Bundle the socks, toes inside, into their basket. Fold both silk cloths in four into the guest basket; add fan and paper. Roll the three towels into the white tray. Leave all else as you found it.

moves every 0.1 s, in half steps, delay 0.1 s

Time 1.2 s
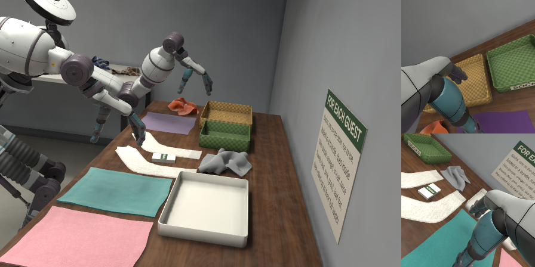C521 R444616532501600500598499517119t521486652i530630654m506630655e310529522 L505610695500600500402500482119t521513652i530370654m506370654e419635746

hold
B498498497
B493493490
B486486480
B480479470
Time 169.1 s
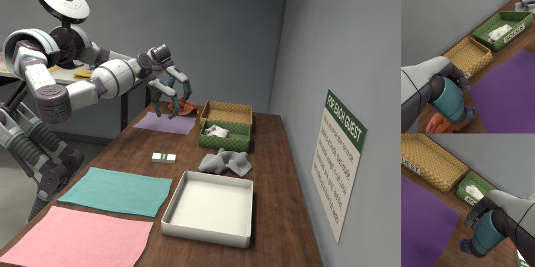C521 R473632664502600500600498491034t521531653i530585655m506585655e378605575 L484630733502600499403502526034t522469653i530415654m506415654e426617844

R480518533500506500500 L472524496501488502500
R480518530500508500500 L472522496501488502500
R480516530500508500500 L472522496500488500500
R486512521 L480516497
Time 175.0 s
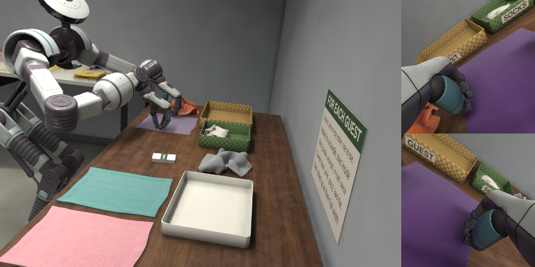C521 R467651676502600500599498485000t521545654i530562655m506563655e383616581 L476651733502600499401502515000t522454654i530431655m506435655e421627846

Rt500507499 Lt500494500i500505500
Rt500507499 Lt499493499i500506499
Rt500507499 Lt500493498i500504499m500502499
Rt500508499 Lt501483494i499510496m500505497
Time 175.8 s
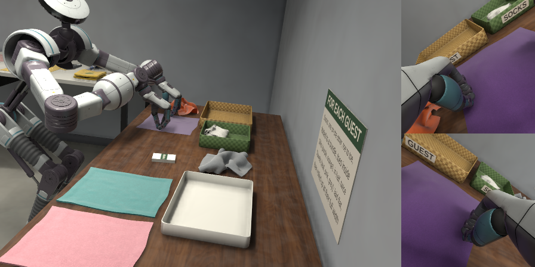C521 R467651676502600500599498485000t521551653i531562655m506559654e383616581 L476651733502600499401502515000t522446653i533436655m506441653e420627846

hold
Rt505531486
hold
hold
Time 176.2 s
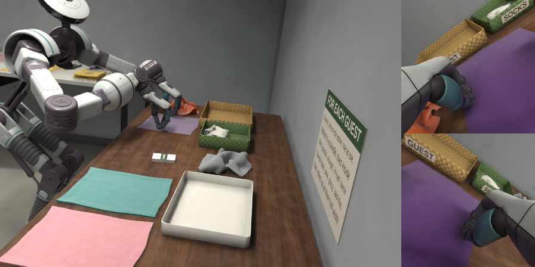C521 R468651676502600500599498485000t520552653i531562655m505558653e383616581 L476651733502600499401503516000t520445653i529435655m506442653e420627846

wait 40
R500498500 L498496501
R499492498 L498490501
R497486500 L498486501
R497484500 L497484500
R496484501 L497484500
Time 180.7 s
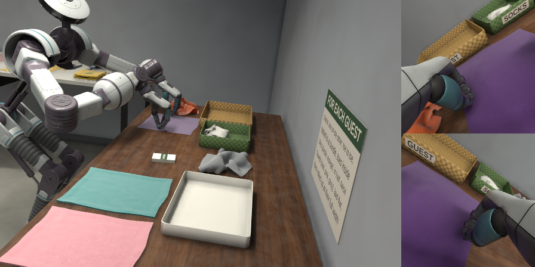C521 R467649676502600500599498485000t520552653i531562655m505558653e383615581 L476649733502600499401502515000t520445653i529435655m506442653e421626846

R498486501t501499500i499503500m500507501e504486499 L497486500t501503500i501501499m500494501
R498486501i500503500m500507502 L497486500
R497484500t500498500i500503500 L496484501
R491478502t500504498i500498499m500501500 L493480500t502486495i499512496m500501499
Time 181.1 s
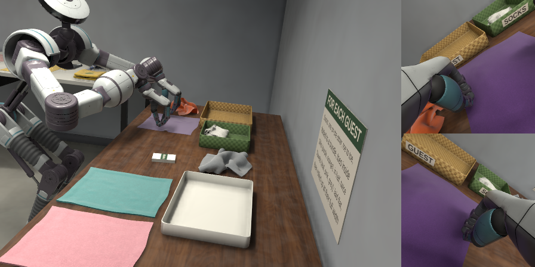C521 R467646676502600500599498484000t520551653i530565655m505563654e384613581 L475646733502600499401503515000t521448653i530434655m506438654e422625845

R488472501t500503499i500498500 L490474503t503481493i499514495m500505498
R487470503t502514495i499491496m501496498 L487470503t502488496i499508497m500503499
R487472503t502508498i500494498m501498499 L487470503t501499499i500502499m500499500
R487472503t501502499i500498499m500499500 L486472501t501500500i501501500m500499501
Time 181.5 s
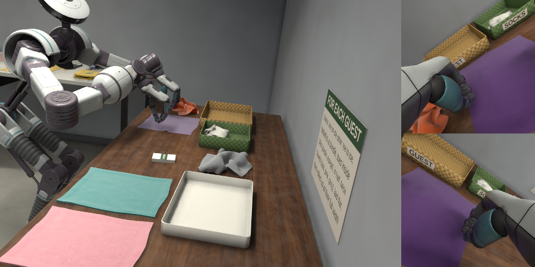C521 R464641677502600500599498485000t520553652i530564655m506563654e384611580 L473641733503600499401503515000t520447653i530435655m505438654e422623845

R487470503i500499500 L487472503m500499500e507482500
R487470500 L487470503t501498499i500502499e509478498
R487470503 L487470503t501498499
R487472503 L486470501
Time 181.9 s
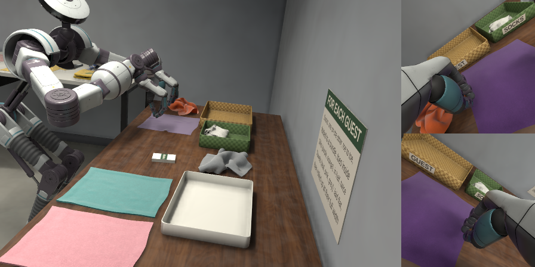C521 R462635677502600500599498485000t520552652i531565655m505563654e385608580 L470635734503600499401503515000t520449653i530435655m505437654e424620845

R487470503 L486472501t501497499
R484472502e503480498 L484472502
R480472503i500498499 L482472503
R480472503 L480472503t501498499
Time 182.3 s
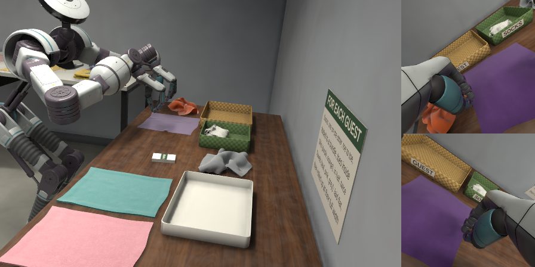C521 R459629678502600500599498485000t520551652i531565655m505563654e385606580 L468630734502600499401503515000t520448652i530435655m505437654e425618845

R480472503 L478472501
R480472503 L480474503
R480474503 L480474503e506466508
R480474503 L478472504e507450512
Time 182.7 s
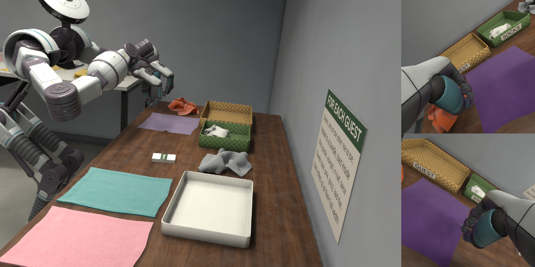C521 R454623678503600500599498485000t520552652i531565655m505563654e386603579 L463624735503600499401503515000t520449652i530435655m505437654e426614845

R481474505 L480472503i500502500e506456511
R487482503 L487484503
L496494501
hold
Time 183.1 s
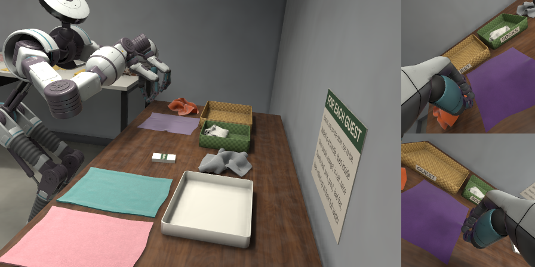C521 R451619679503600500599498485000t520552652i531565655m505563654e386601579 L459619736503600499401503515000t520449652i530435655m505437654e427608847

hold
R509510498t501502500m501500500 L512510499501500502500i500501499
R519520498t501494501i500506501m500508501 L520520497t500506501i500493501m500493502
R526528498500500503500t501479502i500520502m499522503 L528526497t500521502i501476503m500479502
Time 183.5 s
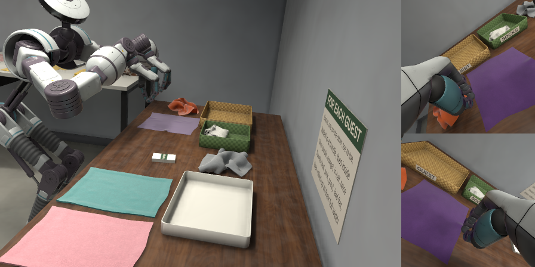C521 R452620679502600500599498485000t520551652i531565655m506564654e386602580 L461620735502600500401502515000t520449652i530435655m505436654e427609846

R526526498t501471501i502530501m500524501 L529526495t501528501i501475501m500474501
R525524496t500474500i499523500m500524500 L528524497498500501500t501526500i500477499m501481499
R523524497500500500500t500485499i499514498m501514498 L526524498500500503500i499487498m500486499
R523526497 L526524498i499493499
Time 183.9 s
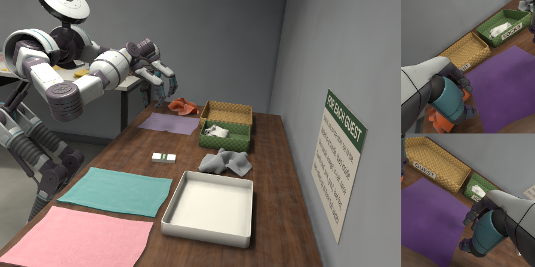C521 R457625678501600500599499485043t521526654i532591656m506588656e387604580 L466625735501600500401501515042t521474654i531411656m506413655e426611846

R525526496501500502500t501499500i499502499 L526524495t500502500m500495500
R525526496e498508501 L526526495500500500500i500500499
R523526497e500506503 L526524498t500499500i500501499
R519524498500500500500e500504500 L523524497500500500500
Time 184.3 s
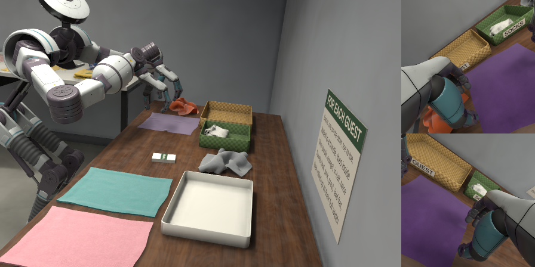C521 R462630678500600500599501485054t521521653i530595655m506595654e387606581 L471630734500600500401500515055t521480653i530404655m506405655e426614845

R517524499e501512504 L519524498
R516524498e500512503 L516526498
R516526498 L516524498
R515526496 L516526498
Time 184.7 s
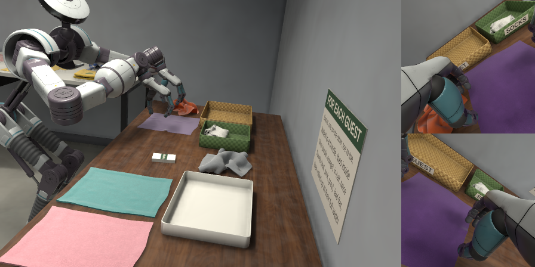C521 R465635677499600500599501485054t522521653i530595655m506595654e387608582 L476635733499600500401499515054t521480653i530405654m506405655e426616845

R516524498 L516524498
R516524498 L516524498e497504500
R516524498 L516524498e498504501
R516524498 L516524498
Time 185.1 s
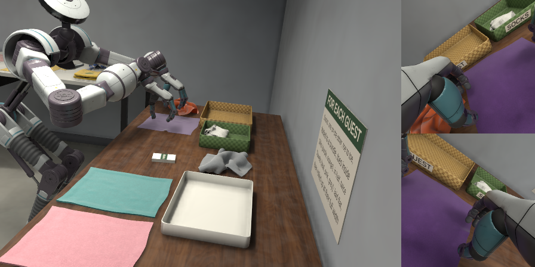C521 R469641677499600500599501485054t522521653i530595655m506595654e387611582 L479641733499600501401499515054t521480653i530405654m506405655e425618844

R514524499 L516524498
R509520498 L512520499
R504516499 L504516499
R500514500 L500514500
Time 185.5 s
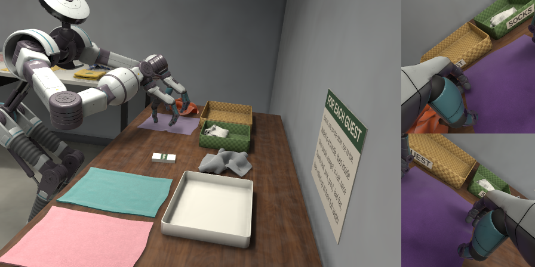C521 R471645676499600500599501485054t522521653i530595655m506595654e387613583 L482645732499600500401499515054t521480653i530405654m506405655e425619844

R500514500 L500512500
R499514498 L500514500
R500512500 L500514500
R500508500
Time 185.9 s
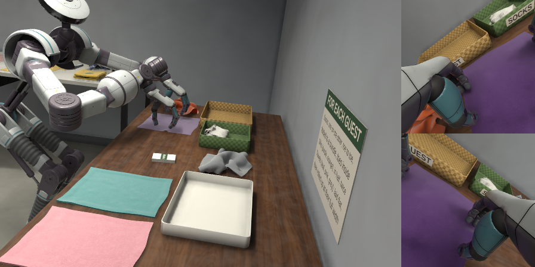C521 R471648676499600500599501485054t522521653i530595655m506595654e386615583 L482648732499600500401499515054t521480653i530405654m506405655e424621844

hold
hold
hold
R500506500 L500506500
R500512500 L500514500
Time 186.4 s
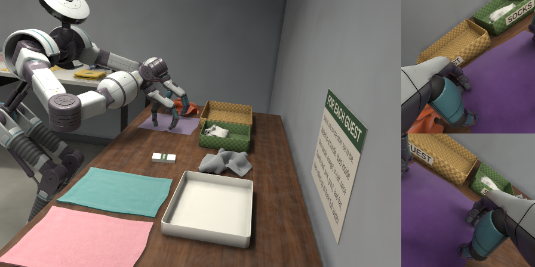C521 R472649676500600500599501485054t522521653i530595655m506595654e386615583 L482649732500600500401499515054t521480653i530405654m506405655e424621844

R500516500e497500500 L500518500
R500516500 L500516500
L500510500
hold
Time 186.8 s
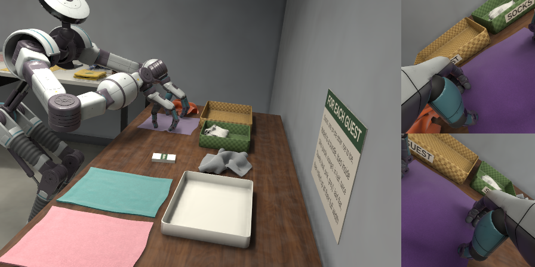C521 R472651676500600500599500485054t522521653i530595655m506595654e385615583 L482651732500600500401500515054t521480653i530405654m506405654e423623844

hold
R500508500t500502500i500498500m500499500 Lt500498500m500501500
Rt500506500i500495500m500495500 Lt500495500i500504500m500505500
Rt500509500i500491500m500492500 Lt500491500i500508500m500508500
Rt500512500i500489500m500489500 Lt500489500i500511500m500511500
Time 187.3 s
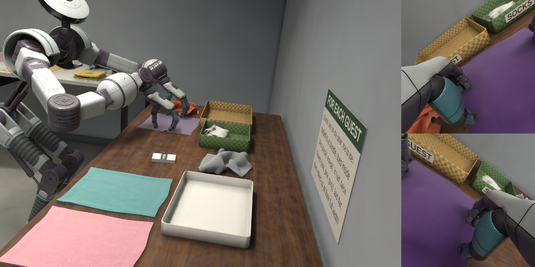C521 R471651676500600500599500485050t521523653i530594655m506593654e385615583 L482651732500600500401500515051t521478653i530406654m506408654e423623845

Rt500512500i500488500m500489500 Lt500489500i500511500m500511500
Rt500505499i500496499m500499500 Lt500490500i500510500m500505500
Rt501517495i500489497m500495498 Lt500496500i500504500m500505500
Rt503529491i500482495m500491497 Lt500496500i500503500
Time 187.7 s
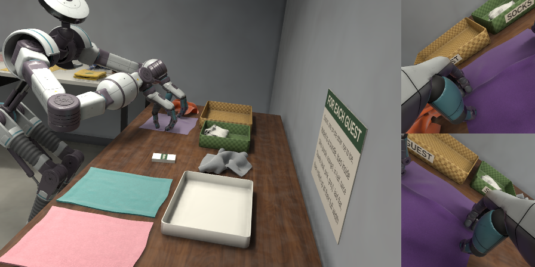C521 R471651676499600501599501485031t521532654i530583655m506582654e385615583 L482651732500600500401500515031t521469653i530418654m506418654e423623845

Rt503530490i500481494m500489497 Lt501495499i500502500m500501500
Rt502519493i500487496 Lt502482495i499510497m500504498
Rt501510497i499491498m500495500 Lt503471491i499517495m500508497
Rt500506499i499494499m500498501
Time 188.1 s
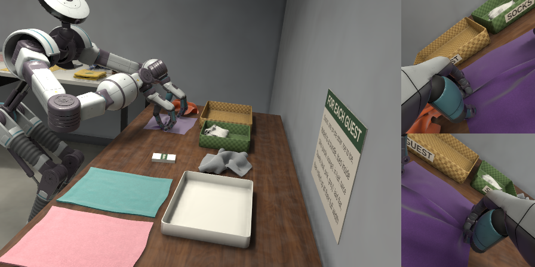C521 R471652676500600500599501485000t523553647i530570651m506573651e385616583 L482652732499600500401499515015t522458651i530425653m506422653e423623844

Rt500502501i499496500 Lt501489497i500507498
Rt500500501i500497500 Lt500501501i500502500m500501500
Rt500497502i500499500m500500501 Lt499505503i500500501m500500501
Rt500496502i500500501 Lt499507503i500498501
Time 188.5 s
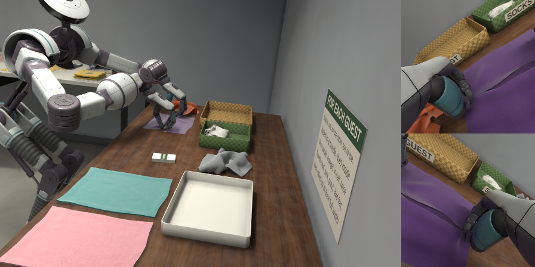C521 R471651676500600501599500485000t522552649i529570653m506572652e385615583 L482652732500600500401500515000t523446648i529432652m506428652e423623845

Rt499495502i500501501 Lt499507503i500498502m500499502
Rt499495502i500502501m500501501 Lt500506502m500500501
Rt499495502 Lt500505502i500497502
Ri500503501 Lm500500501
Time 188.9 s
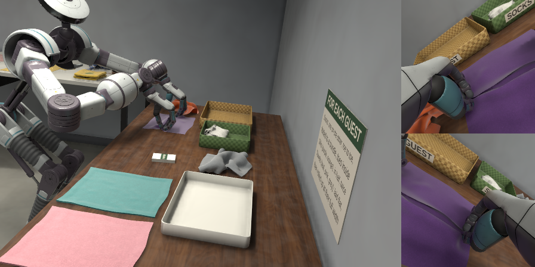C521 R471651676500600501599500485003t522548651i529569653m506572653e385615583 L482652732500600500401500515003t522453651i529432653m506428653e423623845

Rt500496501m500501501
Lt499502501
hold
Rt499496501 Lt499502501
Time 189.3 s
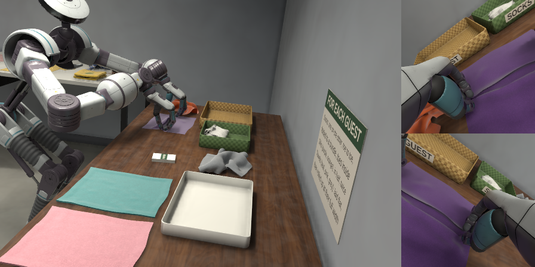C521 R471651676500600501599500485006t522546652i529571654m506572654e385615583 L482651732500600500401500515006t522455653i529430654m506428654e423623845

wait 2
Rt500503500i500498500m500499500 Lt500496499i500503500m500502500
R502504499t501514495i500491497m500495498 Lt501486495i500509497m500506498
Rt503524491i500484494m500492497 Lt503475490i500516494m500509496
Rt503525489i500484493m500491496 Lt503475489i500516493m500509496
hold
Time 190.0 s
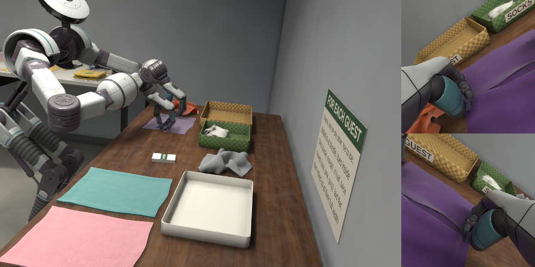C521 R472651676500600500599500485000t522551651i530568653m506569653e385615583 L482652732500600500401500515000t522450651i530433653m506432652e423623845

Li499516493
Ri498484494 Lm501506498
L500504500i498515494
Rt503522490m501493497
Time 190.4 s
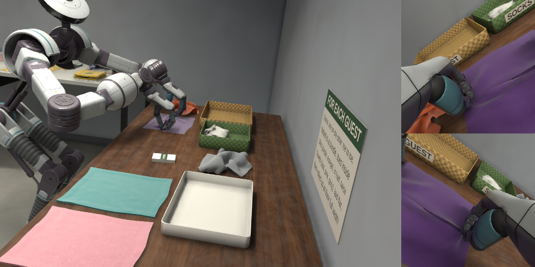C521 R472651676500600501599500485000t521552651i529568653m506568652e385615583 L482651732500600500401500515000t522445649i530434653m506434652e423623845

R500504500t504523490i500483493 Lt503481492i499516493m501507497
Lt503480492
Rt504524490
Li499517492
Lt503480491m500508497
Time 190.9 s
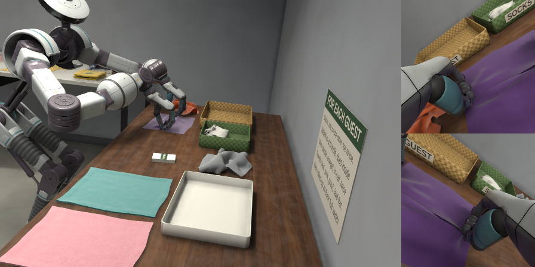C521 R471651676500600500599500485000t522552651i530568654m506568653e385615583 L482651732500600500401500515000t522445650i531434653m506434653e423623845

Rm500492497
Ri499482492
R500500500 L500502500t503479490
R500496500 L498498501i498518492
R499494498 L497494500
R497490500 L497492500
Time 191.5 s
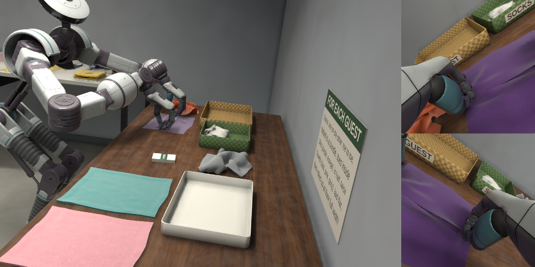C521 R471651676500600500599501485000t521552651i529568654m506567653e385615583 L481651733500600500401500515000t522444650i534436653m506435653e423622845

R496490501 L497490500t503479491i495516493
R497488502 L497488500
R497484500 L496482501m501507497
R497476500 L494478502i498519491m501508496
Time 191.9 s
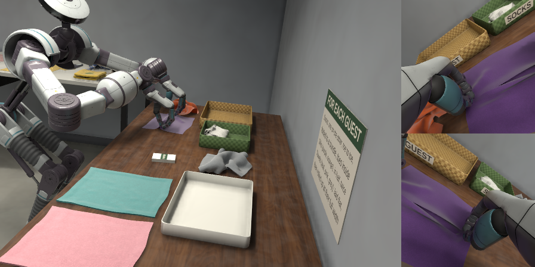C521 R471648676500600500599500485000t521552651i529568654m506567653e385615582 L481649732500600500401500515000t522444650i530434654m506435653e424622844

R496472501 L494474502e505484504
R494472502 L493474500t504478490i500520491
R496474501 L493472500
R497476500 L493474500
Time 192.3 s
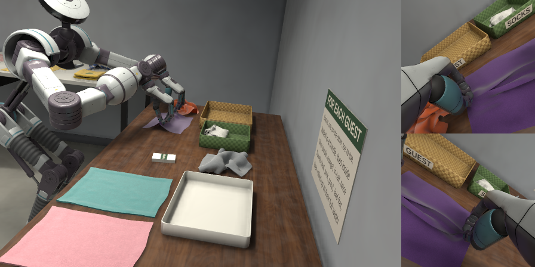C521 R470643677500600501599500485000t521552651i529568654m506566653e386613582 L479644733500600500401500515000t521444650i530434654m506435654e425619845

R497484500e504486499 L496484501
hold
L500500500i496518492
hold
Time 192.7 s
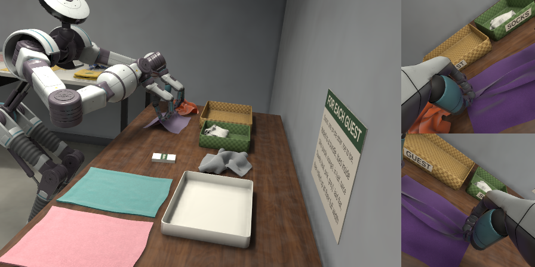C521 R469640677500600500599500485000t521552651i529568654m506566653e387611582 L479641733500600500401500515000t522444650i532435654m506435654e425618845

hold
Li499520491m501509496
hold
hold
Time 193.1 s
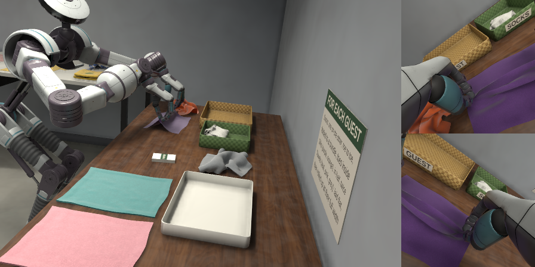C521 R469640677500600500599500485000t521552651i529568654m506566653e387611582 L479641733500600500401500515000t522443650i536438653m506435654e425618845

Li493514493
Li492512494m500510495
R497494500 L496496501
R491484502 L490486503i495516493m501510495
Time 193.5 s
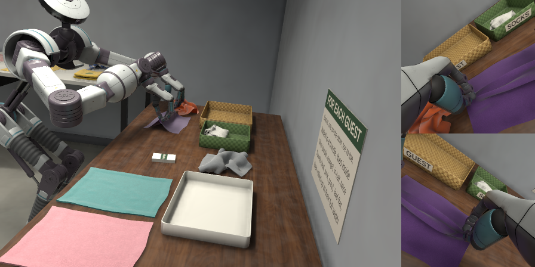C521 R469640676499600500599501485000t521552651i529568654m506566653e387610582 L478640733500600500401500515000t520441649i532437654m505435654e425618845

R484476502 L484476502t505480491i496517492
R481472502 L481470505
R483472501 L480472503i501519491m502513493
R486472501 L482474503
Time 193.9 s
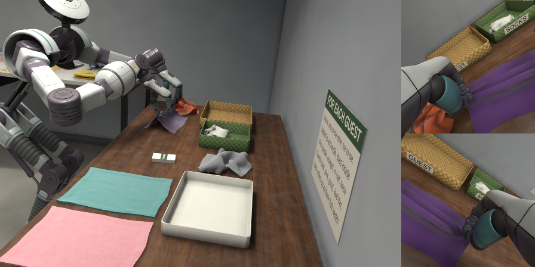C521 R465635677500600500599500485000t521552651i529568654m506566653e387609581 L475635734500600500401500515000t515443650i526436654m505431656e425616845

R485474504 L484476502e504482502
R484474502 L484474505
R481474502 L481472505
R478476501 L478474504
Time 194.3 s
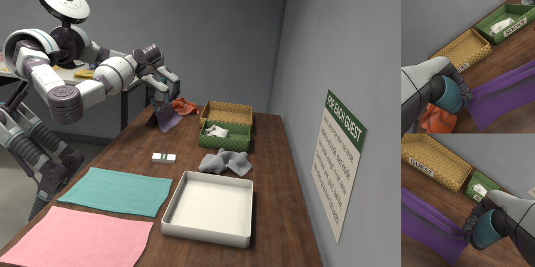C521 R463630677500600500599500485000t521552651i529568654m506566653e387607581 L472630734500600500401500515000t515443650i526437654m506431656e426614846

R477476503 L478476504
R477476503 L478478504
R477478503 L475478504
R477478503e502482499 L477478503
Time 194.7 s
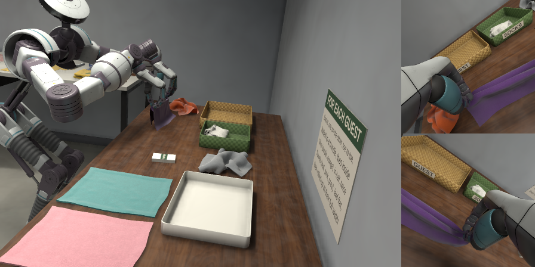C521 R457625678500600501599500485000t521552651i529568654m506566653e387604580 L466625735500600500401500515000t515443650i526437654m506431656e426611846

R478478501 L478476504
R478476501 L478476504
R481482502 L481482505
L490490503
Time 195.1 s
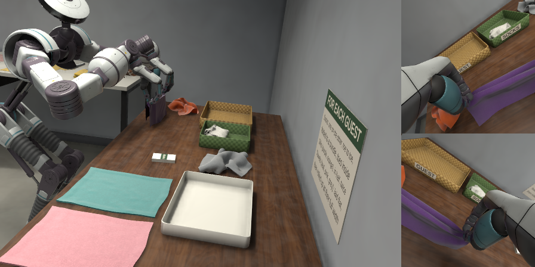C521 R453621678500600500599500485000t521552651i529568654m506566653e387602580 L462621736500600500401500515000t515443650i526437654m506431656e427610846

R498498501
hold
R500500500
hold
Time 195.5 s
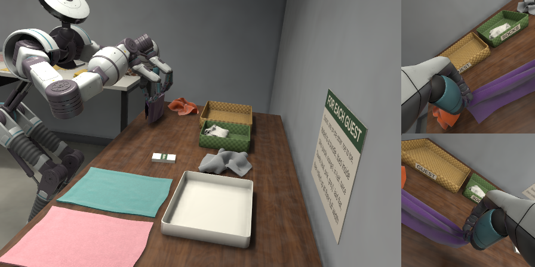C521 R453620679500600500599501485000t521552651i529568654m506566653e387601580 L462620736500600500401500515000t515443650i526437654m506431656e427609846

hold
hold
hold
hold
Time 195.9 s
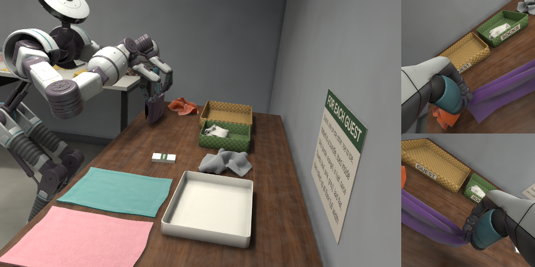C521 R453620679500600500599500485000t521552651i529568654m506566653e387601580 L461620736500600500401500515000t515443650i526437654m506431656e427609846

hold
hold
hold
hold
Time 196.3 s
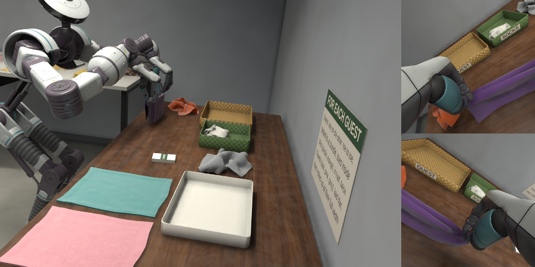C521 R453620679500600500599501485000t521552651i529568654m506566653e387601580 L461620736500600500401500515000t515443650i526437654m506431656e427609846

hold
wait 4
R502502499 L500502500
R504512499500500503500 L504512499501500502500
R507522500 L509524498501500504500
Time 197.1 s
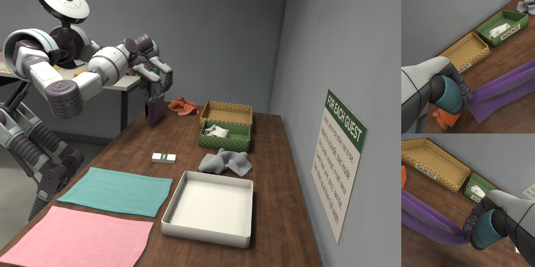C521 R453620679499600500599501485000t521552651i529568654m506566653e387601580 L461620736500600500401499515000t515443650i526437654m506431656e427609846

R509528498501500504500 L512530499501500504500
R512528499 L512530499501500504500e496506505
R518524497501500504500 L516524498501500504500
R522520496500500507500 L522520499500500507500
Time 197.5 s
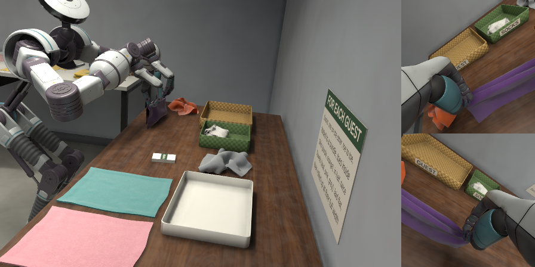C521 R455626678497600501599503485000t521552651i529568654m506566653e387604580 L464626736496600501401496515000t515443650i526437654m506431656e426611846

R526518495502500509500 L526518498500500507500
R525520496502500509500 L528518497500500507500
R525518496500500507500e506500505 L525518496500500507500
R525516496500500507500 L525518496502500509500
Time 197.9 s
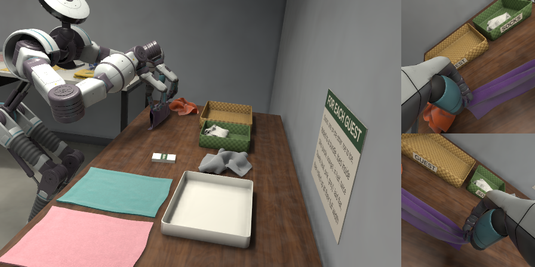C521 R460630677490599502598510485000t521552651i529568654m506566653e388606582 L469630735490599502402490516000t515443650i526437654m506431656e427613844

R526516495500500507500 L525518496502500509500
R526518495500500507500 L525518496500500507500
R526518495500500507500 L526518495500500507500
R525518496503500508500 L528516497502500506500
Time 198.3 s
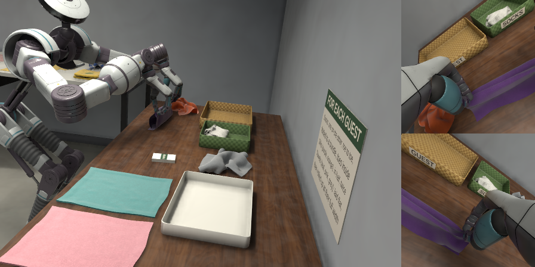C521 R465634677484599502598516485000t521552651i529568654m506566653e390606584 L474634734484599502403484515000t515443650i526437654m506431656e428614842

R525518496503500508500 L526516498502500506500
R526518495500500507500 L526516498500498507500
R525516496500500507500 L525516496500500507500
R523514497500500507500 L523516497500500507500
